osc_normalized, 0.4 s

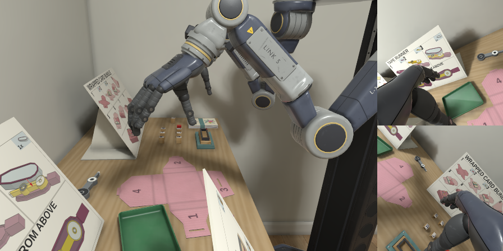R 356 -342 217, 0 0 -100, 100 0 0, 96, tips 15 -12 123, 21 106 124, 4 106 125, -13 107 122, -28 104 102. L 578 46 257, 0 0 -100, -100 0 0, 96, tips 15 12 123, 21 -106 124, 4 -106 125, -13 -107 122, -28 -104 102. Base. Camera 702 508 430, -33 -88 -35, -94 35 2

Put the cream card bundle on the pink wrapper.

[0.053, -0.091, 0.044, -0.020, -0.042, -0.106, -1.00, 0.000, 0.000, 0.000, 0.000, 0.000, 0.000, 0.000, 0.000, 0.000, 0.000, 0.000, 0.000, 0.000, 0.000, 0.000, 0.000, 0.000, 0.000, 0.000, 0.000, 0.000, -1.00, 0.000, 0.000, 0.000, 0.000, 0.000, 0.000, 0.000, 0.000, 0.000, 0.000, 0.000, 0.000, 0.000, 0.000, 0.000, 0.000, 0.000, 0.000]
